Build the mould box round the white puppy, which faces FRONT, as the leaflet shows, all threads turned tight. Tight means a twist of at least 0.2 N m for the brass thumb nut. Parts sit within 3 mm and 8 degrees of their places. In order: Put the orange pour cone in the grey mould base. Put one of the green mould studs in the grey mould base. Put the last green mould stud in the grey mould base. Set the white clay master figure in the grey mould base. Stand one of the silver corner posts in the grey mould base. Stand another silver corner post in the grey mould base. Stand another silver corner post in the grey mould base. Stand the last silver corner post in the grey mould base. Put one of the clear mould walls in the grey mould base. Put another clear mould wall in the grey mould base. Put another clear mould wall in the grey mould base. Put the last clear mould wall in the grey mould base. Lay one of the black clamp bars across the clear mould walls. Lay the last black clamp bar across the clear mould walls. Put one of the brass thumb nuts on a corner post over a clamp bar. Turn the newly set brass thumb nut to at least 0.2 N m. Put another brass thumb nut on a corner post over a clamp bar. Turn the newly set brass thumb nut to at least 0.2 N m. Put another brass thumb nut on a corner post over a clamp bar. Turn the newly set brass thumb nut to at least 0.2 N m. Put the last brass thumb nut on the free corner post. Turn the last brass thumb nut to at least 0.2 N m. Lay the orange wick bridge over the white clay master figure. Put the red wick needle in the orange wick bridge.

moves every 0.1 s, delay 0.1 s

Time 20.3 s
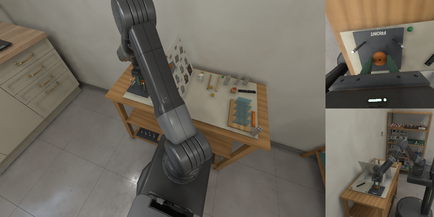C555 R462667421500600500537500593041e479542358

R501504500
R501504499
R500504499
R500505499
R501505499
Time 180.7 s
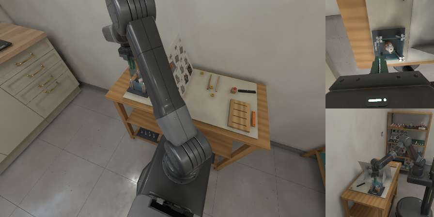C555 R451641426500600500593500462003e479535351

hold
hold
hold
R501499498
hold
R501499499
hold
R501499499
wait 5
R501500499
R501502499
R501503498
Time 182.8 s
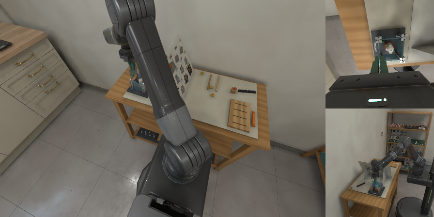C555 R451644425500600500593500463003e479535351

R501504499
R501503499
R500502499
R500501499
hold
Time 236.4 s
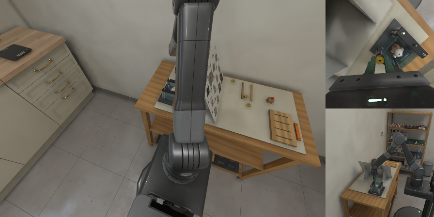C555 R531654407500600500406500466024e516524349

R500499499500463500500
R501499498500452500500
R501499498500447500500
R500499499500446500500
R500500499500446500500
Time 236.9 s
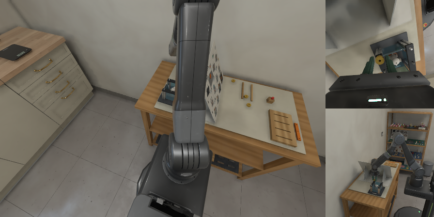C555 R531654406500600500458500409032e516524349

R500500499500446500500
R500499499500446500500
R500499499500446500500
R500499499500446500500
R500499498500446500500
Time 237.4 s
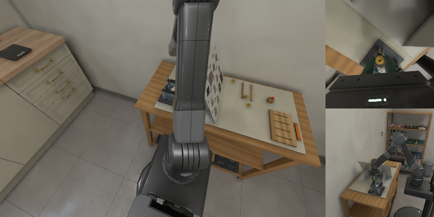C555 R531654407500600500546500411032e516524349

R500499498500446500500
R500499499500446500500
R501499499500446500500
R501500499500447500468
R500500499500457500500
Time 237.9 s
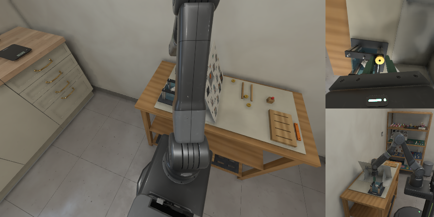C555 R531654407500600500600500493032e517524349

R500499499500469500500
R500499499500484500500
R500499499500495500500
hold
hold
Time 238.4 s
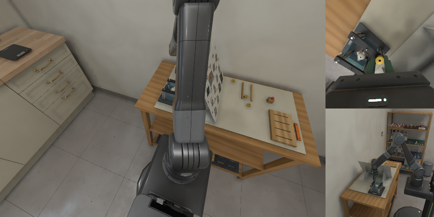C555 R531654407500600500591500541024e517524350

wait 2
R500499499500511500500
R500499499500525500500
R501499499500538500500
R501499499500548500500
R500499499500553500500
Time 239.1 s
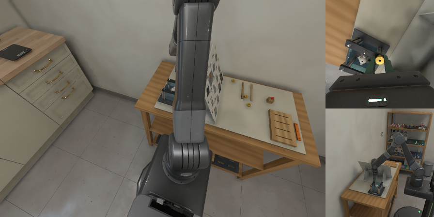C555 R531654407500600500600500508023e517524349

R500499499500554500500
R500499499500554500500
R500499499500554500500
R500499499500554500500
R500499499500554500500
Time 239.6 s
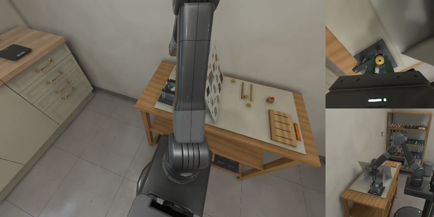C555 R531654407500600500551500414023e516524349

R500499499500555500500
R500499499500555500500
R500499499500554500500
R500499499500554500500
R500499499500554500500
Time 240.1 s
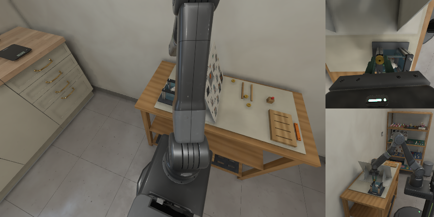C555 R531654407500600500462500407023e516524349

R500499499500552500500
R500499499500543500500
R500499499500529500510
R500499499500505500509
R500499499500482500500
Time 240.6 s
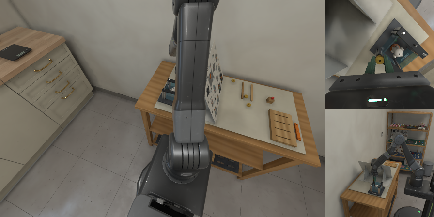C555 R531654407500600500406500466023e516524350

R500499499500463500500
R500499499500451500500
R501499499500447500500
R501499498500446500500
R500500498500446500500
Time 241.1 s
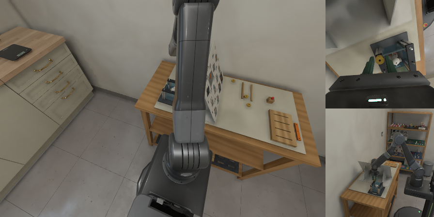C555 R531654407500600500458500409032e516524349

R500500499500446500500
R500499499500446500500
R500499499500446500500
R500499499500446500500
R500499499500446500500
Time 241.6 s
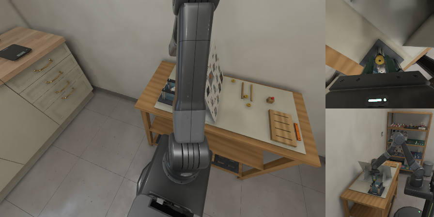C555 R531654407500600500547500412032e516524349

R500499498500446500500
R500499498500446500500
R500499499500446500500
R501499499500448500468
R501500499500457500500
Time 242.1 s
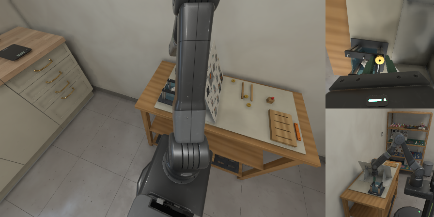C555 R531654407500600500600500503032e517524349

R500500499500469500500
R500499499500483500500
hold
hold
hold
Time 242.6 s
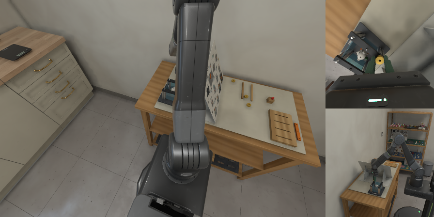C555 R531654407500600500591500541023e517524350

hold
R500499499500512500500
R500499499500525500500
R500499499500538500500
R500499499500548500500
R501499499500553500500
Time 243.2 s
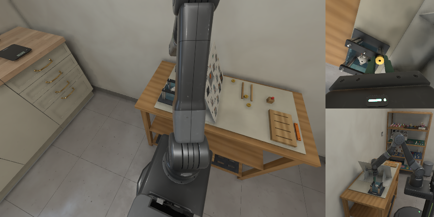C555 R531654407500600500600500499023e517524350

R501499499500554500500
R501499499500554500500
R500499499500554500500
R500499499500554500500
R500499499500554500500
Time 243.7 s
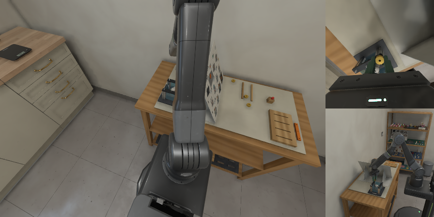C555 R531654407500600500560500420023e517524350

R500499499500554500500
R500499499500555500500
R500499499500555500500
R500499499500554500500
R500499499500554500500
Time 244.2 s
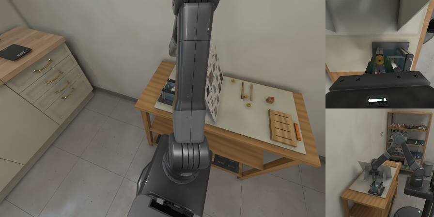C555 R531654407500600500462500407023e516524350

R500499499500552500500
R500499499500543500500
R500499499500529500510
R500499499500505500509
R500499499500482500500
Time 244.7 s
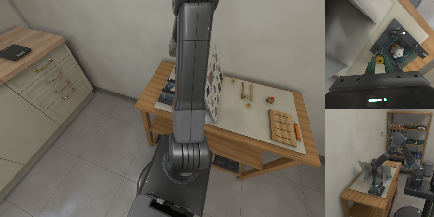C555 R531655407500600500406500467023e516524350

R500499499500463500500
R501499499500451500500
R501499498500447500500
R500499498500446500500
R500499499500446500500
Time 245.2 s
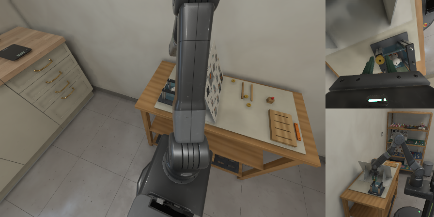C555 R531654406500600500458500409032e516524349

R500500499500446500500
R500500499500446500500
R500499499500446500500
R500499499500446500500
R500499498500446500500
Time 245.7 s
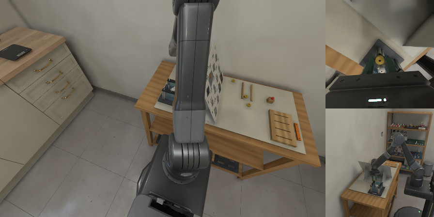C555 R531655407500600500546500411032e516524350

R500499498500446500500
R500499499500446500500
R501499499500446500500
R501499499500448500468
R500499499500457500500
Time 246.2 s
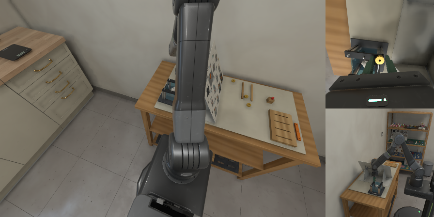C555 R531654406500600500600500494032e517524349

R500500499500469500500
R500500499500483500500
hold
hold
hold
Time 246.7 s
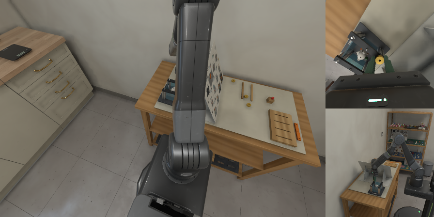C555 R531654407500600500591500541024e517524350

hold
R501500499500512500500
R501500499500525500500
R501500499500538500500
R500500499500548500500
R500500499500553500500
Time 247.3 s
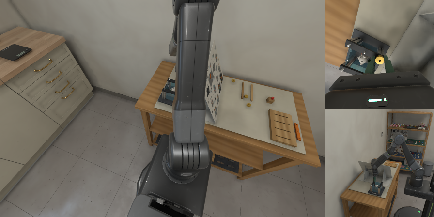C555 R531654407500600500600500508024e517524350

R500500499500554500500
R500500499500554500500
R500500499500554500500
R500500499500554500500
R500500499500554500500
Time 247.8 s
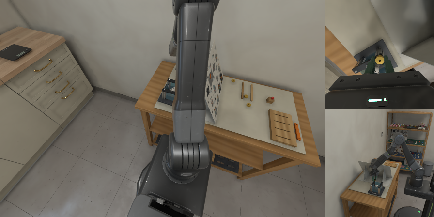C555 R531654407500600500560500420024e517524350

R500500499500554500500
R500500499500554500500
R500500499500555500500
R500500499500555500500
R500500499500554500500
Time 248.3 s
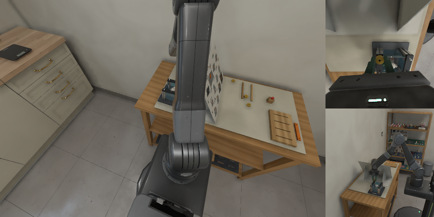C555 R531654407500600500462500407024e516524350

R500500499500552500500
R500500499500543500500
R500500499500529500510
R500500499500505500508
R500500499500482500500
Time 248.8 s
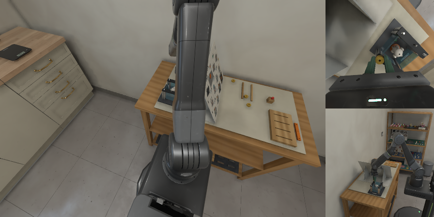C555 R531654407500600500406500466024e516524350

R500500499500463500500
R500499499500451500500
R501499499500447500500
R501499499500446500500
R500499499500446500500
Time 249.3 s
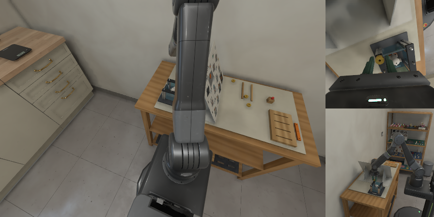C555 R531655407500600500449500414032e516524350

R500499499500446500500
R500499498500446500500
R500499498500446501500
R500499499500446501500
R501499499500446500500
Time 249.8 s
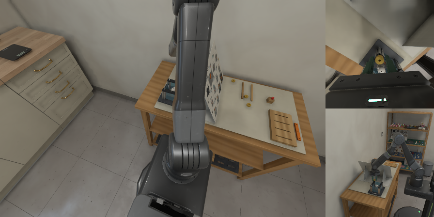C555 R531655406500600500546500411032e517524350

R500500499500446500500
R500500499500446500500
R500499499501446500500
R500499499501447500468
R500499498500457500500
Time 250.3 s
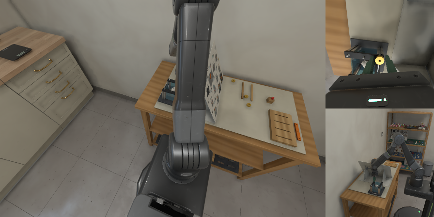C555 R531655407500600500600500493032e517524350

R500499499500469500500
R501499499500484500500
R501499499500495499500
hold
hold
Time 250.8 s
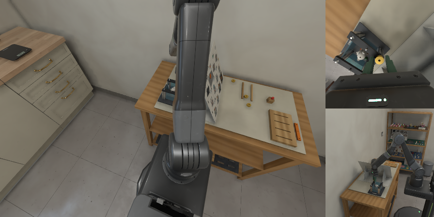C555 R531654407500600500591500541029e516524350

hold
hold
R500500499500511501500
R500500499500525501500
R500500499500538500500
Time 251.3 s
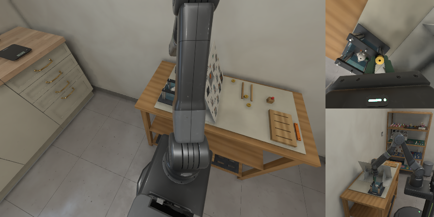C555 R531655407500600500595500530024e516524350

R500500499500548500500
R500500499500553500500
R501500499500554500500
R501499499500554500500
R500499499500554500500
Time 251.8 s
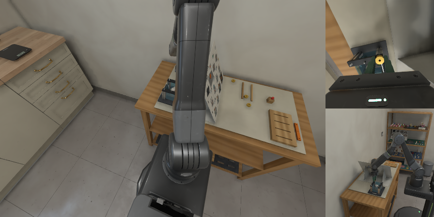C555 R531655407500600500575500434024e517524350

R500499499500554500500
R500499499500554500500
R500499499500555500500
R500499499500555500500
R500499499500554500500
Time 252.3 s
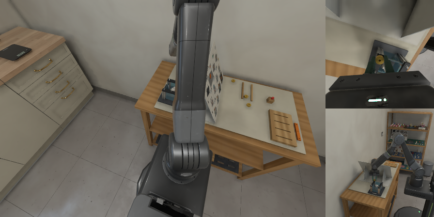C555 R531655407500600500492500400024e517524350

R500499499500554500500
R500499499500554500500
R500499499500552500500
R500499499500543500500
R500499499500529500510
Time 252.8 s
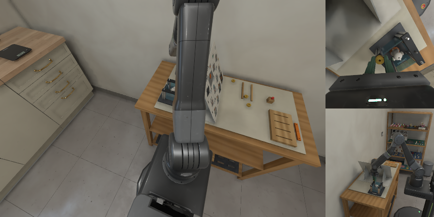C555 R531655407500600500409500458024e516524350

R500499499500505500508
R500499499500483500500
R500499499500464500500
R501499498501452500500
R501499498501448500500
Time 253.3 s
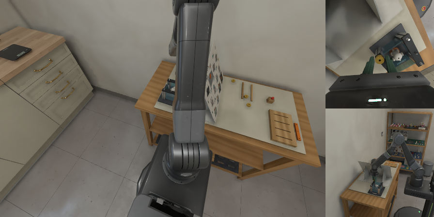C555 R531655406500600500432500427032e517524349

R500499499500447500500
R500500500500447500500
R500500499500447500500
R500499498500447500500
R500499498500446500500
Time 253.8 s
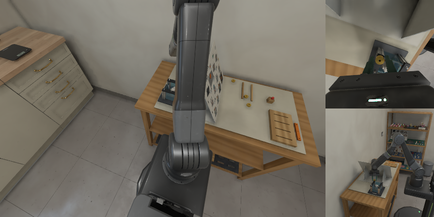C555 R531655407500600500525500403032e516524350

R500499499500447500500
R500499499500447500500
R500499499500447500500
R500499499500447500500
R501499499500447500500
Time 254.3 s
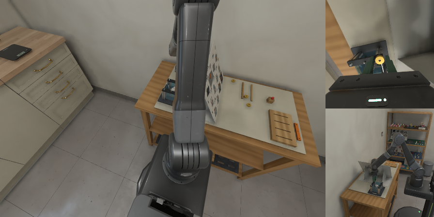C555 R531654407500600500595500469032e516524350

R501500499500448500468
R500500499500458500500
R500499499501470500500
R500499498501484500500
hold
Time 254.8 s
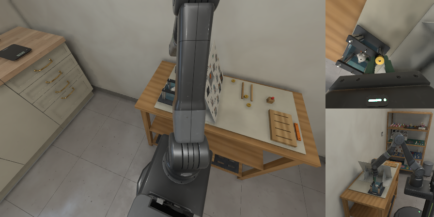C555 R531655407500600500594500535024e517524350

hold
R500499499500500500500
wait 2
R501499499500511500500
R501499499500525500500
R501499499500539500500
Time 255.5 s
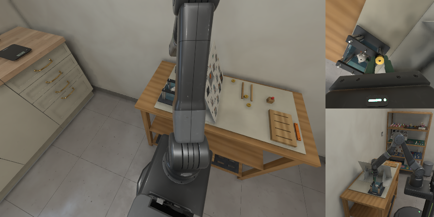C555 R531655407500600500597500525024e517524350

R500499499500549500500
R500499499500553500500
R500499499500554500500
R500499499500555500500
R500499498500556500500
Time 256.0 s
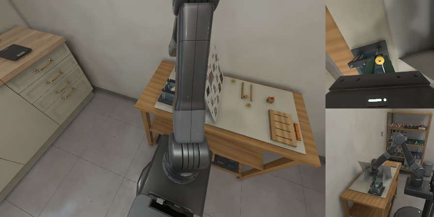C555 R531655407500600500571500430026e516524350

R500499498500555500500
R500499499500553500500
R500499499500543501500
R501499499500532501500
R501499499500527500500
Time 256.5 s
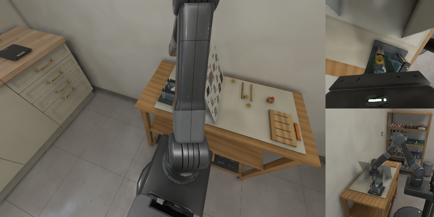C555 R531655407499600500494500400026e517524350

R500499499500524500500
R500499499500519500500
R500499499501512500500
R500499499501506500500
hold
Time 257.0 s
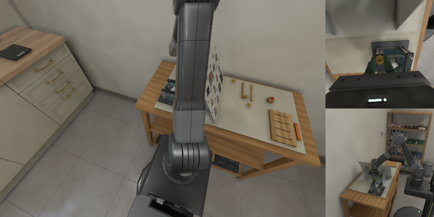C555 R531655407500600500465500406024e517524350

hold
R500499499500500500511
hold
hold
hold
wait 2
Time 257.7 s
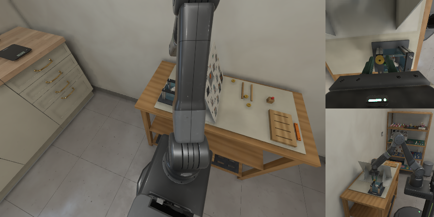C555 R531654407500600500465500406034e517524350

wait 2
R500491498
R501479499
R502462499
R504448500500499500507
R509440501500497500500
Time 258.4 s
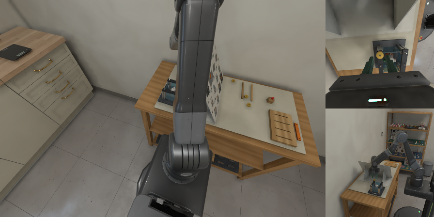C555 R531643406500600500465500406034e517520344

R515439503500496500500
R523441506500493500500
R531445508499491500500
R540453511499488500500
R548463514500485500500
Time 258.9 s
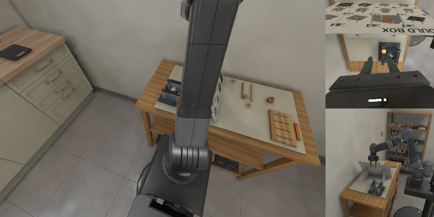C555 R546609411499600500480500402041e522513329

R555477516500483499500
R559491516500482499500
R559509516500482500500
R557522516500483500500
R552533515500484499500
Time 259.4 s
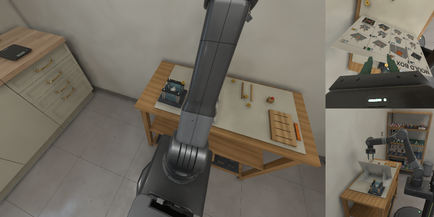C555 R576607420499600500512500401041e535521342

R548539513500486499500
R544544512501487499500
R542547512501487499500
R541547512501487499500
R541547512500487500500
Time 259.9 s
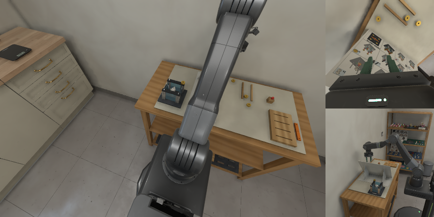C555 R598629426500600500535500406041e548533355

R541548512500487500500
R541548512501487499500
R540547512501488499500
R538545511501488499500
R529543508501491499500
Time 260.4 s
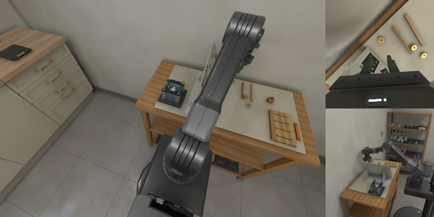C556 R623657434499600500559500419041e567562369

R518538505501494500500
R508527503
R502517501500499499500
R499507500
hold
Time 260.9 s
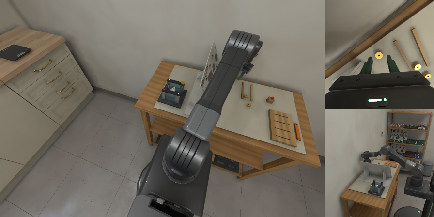C556 R629670435500600500563500423041e571573373

hold
hold
R499499500
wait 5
R499504499
R498510500
R498514500
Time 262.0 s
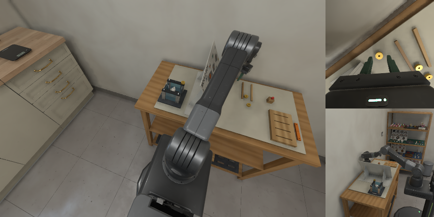C555 R628672435500600500563500423041e571574373

R499515500
R499512499
R499507499
R499502499
hold
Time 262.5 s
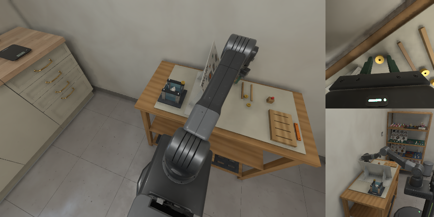C556 R628678435500600500563500423041e572578374

R500499499500501500460
hold
hold
hold
hold
